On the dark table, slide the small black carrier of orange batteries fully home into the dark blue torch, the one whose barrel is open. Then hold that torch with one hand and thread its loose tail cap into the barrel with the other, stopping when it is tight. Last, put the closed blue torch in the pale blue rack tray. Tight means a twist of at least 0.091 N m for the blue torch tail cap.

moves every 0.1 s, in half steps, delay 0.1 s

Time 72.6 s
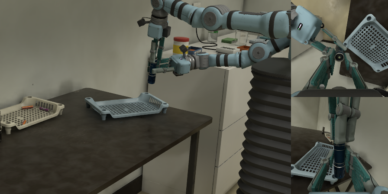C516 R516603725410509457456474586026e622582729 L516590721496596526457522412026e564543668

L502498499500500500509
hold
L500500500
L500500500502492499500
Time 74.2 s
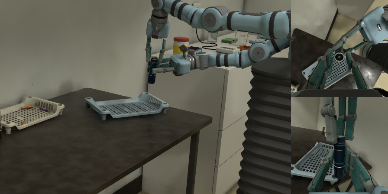C516 R516603725410509457456474586026e622582729 L516590720496596526600506495035e565544668

L502500499504390467500
L502500499503392468500
L500498500504390470500
L500498500504388470500
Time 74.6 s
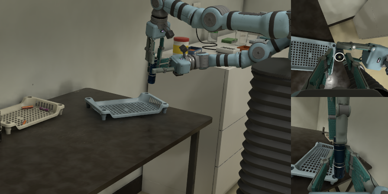C516 R516603725410509457456474586026e622582729 L516590720497596527574484566035e564543668

L500500500504390470500
L500500500505390469500
L502498499505388469500
L502500499504392470500
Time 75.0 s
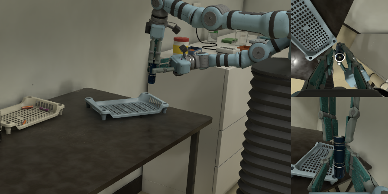C516 R516603725410509457456474586026e622582729 L516590721496596527499473596035e564543668

L500500500504390470500
L500498500504390470500
L500498500505388469500
L500498500505390469500
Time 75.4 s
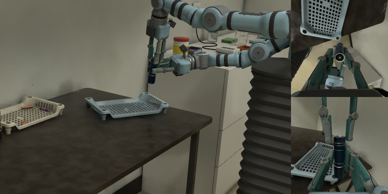C516 R516603725410509457456474586026e622582729 L516590720496596526427479565035e564543668

L500500500505388469500
L500500500504390470500
L502500499504388470500
L502498499504396470500
